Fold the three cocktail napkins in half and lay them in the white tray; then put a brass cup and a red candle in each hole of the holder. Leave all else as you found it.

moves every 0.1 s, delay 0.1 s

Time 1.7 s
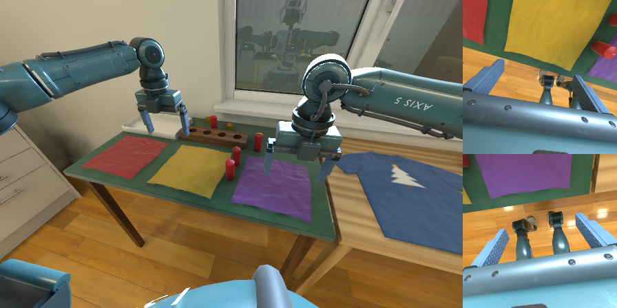C538 R537572320500600500598500481110e604527286 L451570364499600500598501481110e403524308

hold
R501500501500501500500 L502500500500501500500
R502501502500504500495 L505501500500504500495
R504502505500507500500 L510503500500507500500
R506504507500511500495 L515504500500511500492
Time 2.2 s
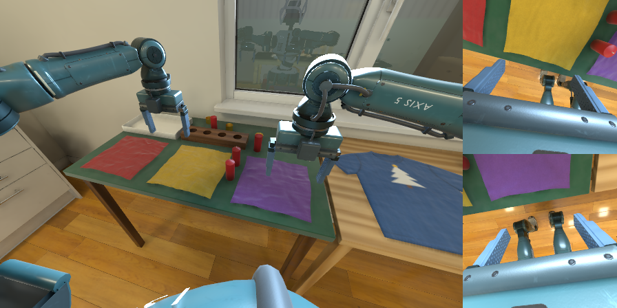C538 R538573321500600500597500476105e604527286 L453570364499600500597501476105e404524309

R509505509500514500500 L520505500500514500500
R510505511500517500495 L523506500500517500496
R511505512500518500500 L526507500500519500500
R511505512500519500495 L526507500500519500494
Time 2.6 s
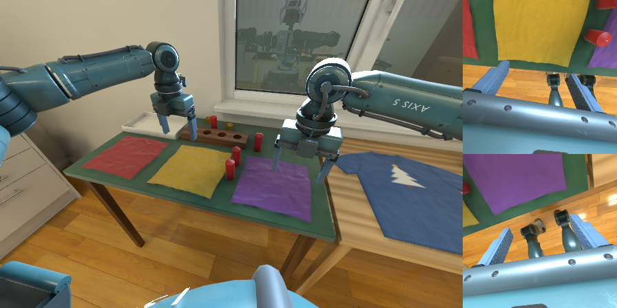C538 R542574325500600500590500457095e605528285 L461572364499600500591501458095e407524311

R511506512500519500500 L526506500500519500500
R511506512500519500495 L526507500500519499496
R511506512500519500500 L526507501500519499500e518500508
R510505512500519500495 L526507500500519500494
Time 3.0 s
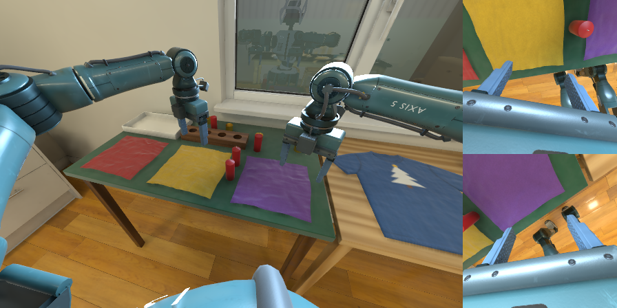C538 R546577330500600500575500434085e606529285 L472575364500600500575500434085e414526315

R510505512500519500500 L526506500500519500500
R511505512500519500495 L526506500500518500496
R511506512500519500500 L526507500500518500500
R511506512501518500495 L526507500501519500494
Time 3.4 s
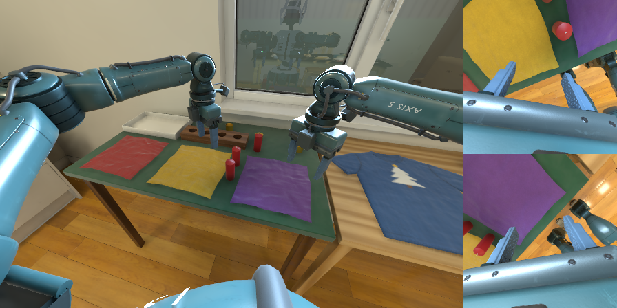C538 R551579335500600499554500416075e606530284 L483578364499600500555500417075e423526318

R511506512501518500500 L526507500501519499500
R511505512500519500495 L526507500500519499495
R511505513500519500500 L526507500500519500500
R511506512500519500495 L526506500500519500495e524500504
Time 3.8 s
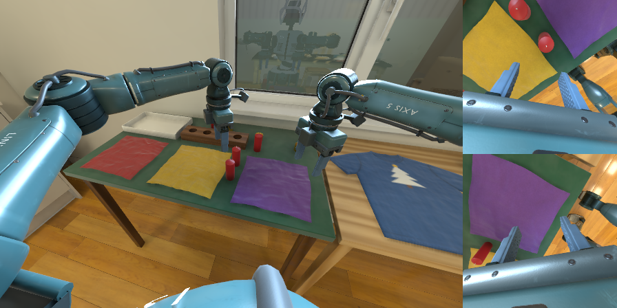C538 R556582340500600500526500404065e606532284 L495581364500600500526500404064e434529321

R511506512500519500500 L526506500500519500500
R511506512500519500495 L526506500500519499495
R511505512500519500500 L526508500500519499500
R510505512500518500495e498498501 L525507500500518500495
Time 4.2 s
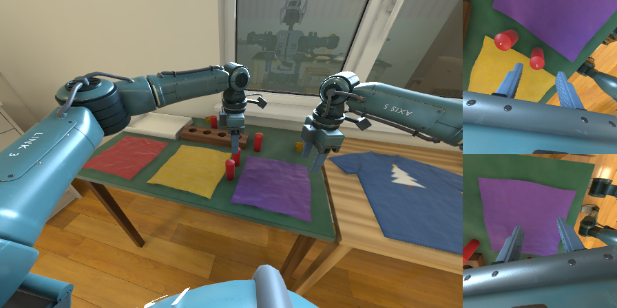C538 R560584345500600500502500400055e606533285 L505583364500600500502500400054e441529322

R510508511500518500500 L524509500500518500500
R509511511500519500500 L522512500500519500500
R507519508500515500500 L518520500501515500500
R505527506500508500500 L513528500501508500500
